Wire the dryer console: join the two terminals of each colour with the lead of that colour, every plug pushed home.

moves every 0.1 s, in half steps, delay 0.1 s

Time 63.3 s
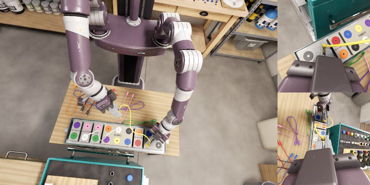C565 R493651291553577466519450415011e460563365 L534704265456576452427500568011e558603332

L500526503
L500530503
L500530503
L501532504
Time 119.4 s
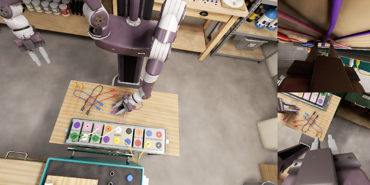C565 R400648351521589460411500455030e432550400 L484716315427561469539500408038e534614354

L499498501
L496498501
L490500498
L486500497
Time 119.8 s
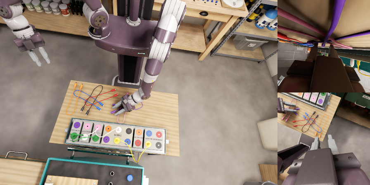C565 R400648351521589460411500455030e432550400 L483716315427561469539500408038e534614354

L483500497
L485500498
L489500497
L496500498499500501462
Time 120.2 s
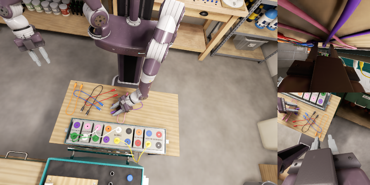C565 R400648351521589460411500455030e432550400 L480716314427561470539501408038e532615354

hold
hold
hold
hold
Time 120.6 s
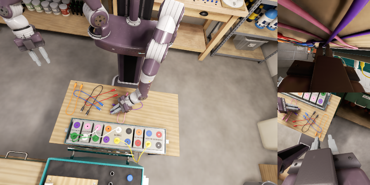C565 R400648351521589460411500455030e432550400 L479716314427561469539500408011e531616354

hold
R503498503499500501514 L503470503
L501438504
R503496503500500500500 L504410504
L506392503
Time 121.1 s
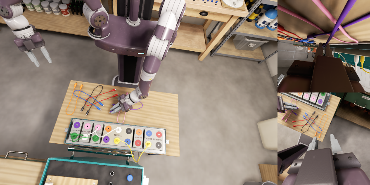C565 R400648350520589459411500455044e432550400 L479710314427561469539500408011e532610355

L510388502
L511390500
L514392500
L516390499
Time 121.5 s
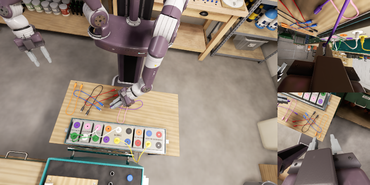C565 R400648351521589460411500455044e432550400 L481687314427561469540500408011e535590362

L516390499
L517390501501500501500
L517392501503498503500
L517392498506494503500
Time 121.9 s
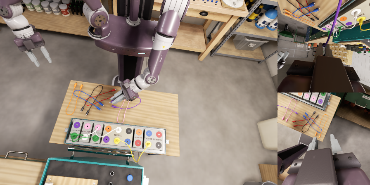C565 R400648351521589460411500455044e432550400 L484664313427561469540500408011e540573371

L520392495512486508500
L522392491519476512500
Re500502500 L520390489522470515500e515440543
R504502499 L517390489523470516500
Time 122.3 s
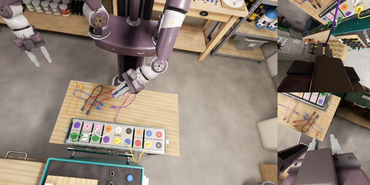C565 R400648351521589460411500455044e432550400 L488641312427559466549511413011e544560381

R515520481499498499500 L513392491522472518500
R528542460496494496500 L503390489521472519500
R540562438492490494500 L481386485522472523500
R548576425488486490500 L455388484523472528500
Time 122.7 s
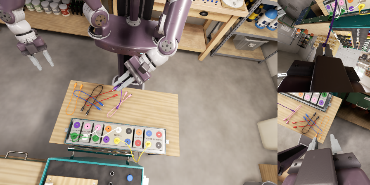C565 R403652346523588459412501453044e429552396 L490617309428557460564531430011e547550391

R549582421485486490500 L426408485524468532500
R551582420483486491500 L402432482527464535500
R551580420485488492500 L387456482530460541500
R551578423486490497500 L385474485530458541500
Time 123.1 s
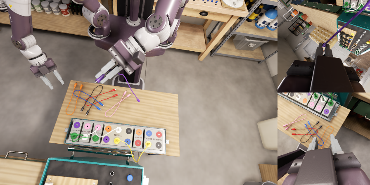C565 R413670329534582454418502443044e420564381 L474598305427550452569556454011e545547393

R543568435490494498500 L400488492522470529500
R534552449494498500500 L422496499511484515500
R521526472496500501500 L458498501504494507500
hold
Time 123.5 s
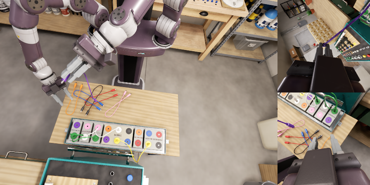C565 R422685314538579452421501439044e418578367 L452595303430544444563575480011e535549387

hold
R503498503
hold
hold
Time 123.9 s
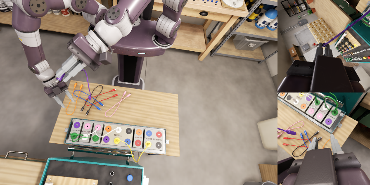C565 R423686313538578451421500439044e419579366 L450595303429543444562576480011e534550387

L501500499
R501498501 L501500499
hold
hold
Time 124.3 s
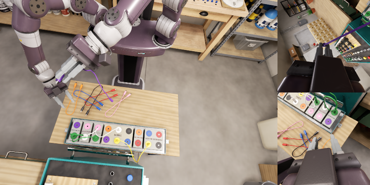C565 R422686313538578451421500439044e419579366 L450595302429543444562576481011e534550386

hold
hold
hold
hold
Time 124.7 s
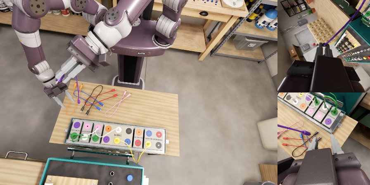C565 R422686313538578451421500439044e419579366 L450595302429543444562576481011e534550386

hold
hold
hold
hold
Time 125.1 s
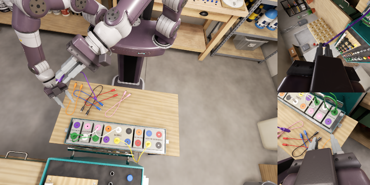C565 R422686313538578451421500439044e419579366 L450595302429543444562576481011e534550386

hold
hold
hold
hold
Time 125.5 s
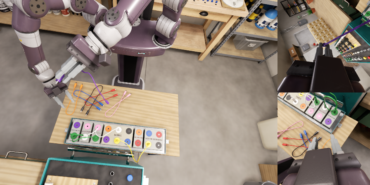C565 R422686313538578451421500439044e419579366 L450595302429543444562576481011e534550386

hold
hold
hold
hold
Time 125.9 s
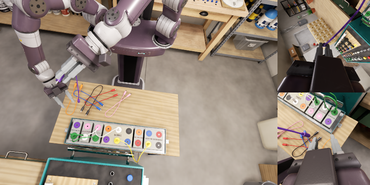C565 R422686313538578451421500439044e419579366 L450595302429543444562576481011e534550386

hold
hold
hold
hold
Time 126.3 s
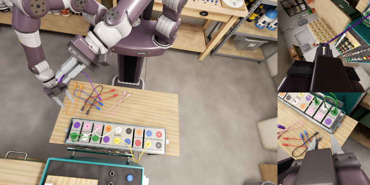C565 R422686313538578451421500439044e419579366 L450595302429543444562576481011e534550386

hold
hold
hold
hold
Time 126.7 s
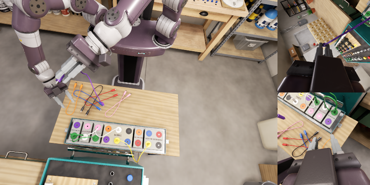C565 R422686313538578451421500439044e419579366 L450595302429543444562576481011e534550386

hold
hold
hold
hold
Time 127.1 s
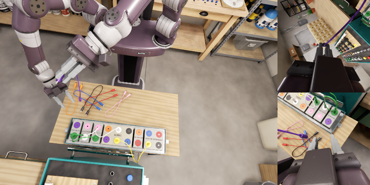C565 R422686313538578451421500439044e419579366 L450595302429543444562576481011e534550386

hold
hold
hold
hold
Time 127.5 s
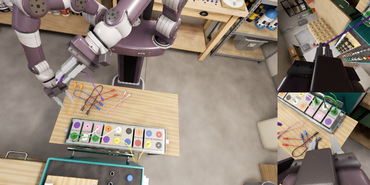C565 R422686313538578451421500439044e419579366 L450595302429543444562576481011e534550386

hold
hold
hold
hold
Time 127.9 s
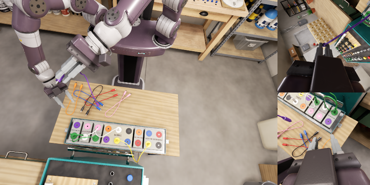C565 R422686313538578451421500439044e419579366 L450595302429543444562576481011e534550386

hold
hold
hold
hold
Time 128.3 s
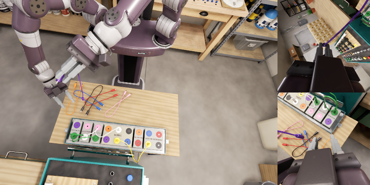C565 R422686313538578451421500439044e419579366 L450595302429543444562576481011e534550386

hold
hold
hold
hold
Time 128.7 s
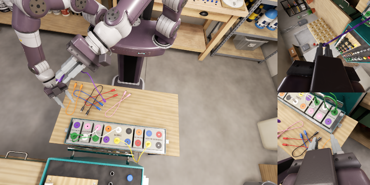C565 R422686313538578451421500439044e419579366 L450595302429543444562576481011e534550386

hold
hold
hold
hold
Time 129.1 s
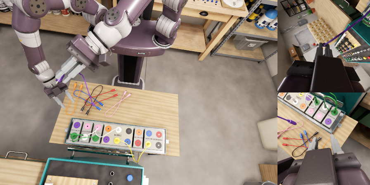C565 R422686313538578451421500439044e419579366 L450595302429543444562576481011e534550386

hold
hold
hold
hold
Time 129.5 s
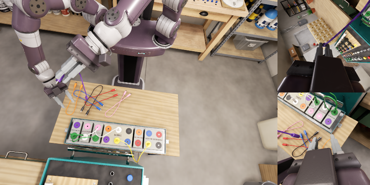C565 R422686313538578451421500439044e419579366 L450595302429543444562576481011e534550386

hold
hold
hold
hold
